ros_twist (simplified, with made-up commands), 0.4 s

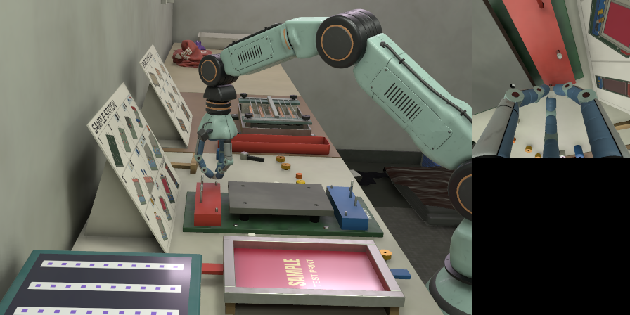R 452 -389 73, 0 1 -100, 61 -79 -1, 9, tips 0 -12 146, 11 6 146, -12 6 145. Base. Camera 475 1034 561, -5 -95 -30, -100 3 5

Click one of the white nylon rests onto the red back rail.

twist: {linear: {x: -0.003, y: 0.001, z: -0.014}, angular: {x: 0.00, y: 0.00, z: 0.00}}
gripper: {position: 0.000}
thumb: {thumb_x: 0.000, thumb_y: 0.000, thumb_z: 0.000}
index: {index_x: 0.000, index_y: 0.000, index_z: 0.000}
middle: {middle_x: 0.000, middle_y: 0.000, middle_z: 0.000}
cmd_vel: {linear: {x: 0.000, y: 0.000}, angular: {z: 0.000}}
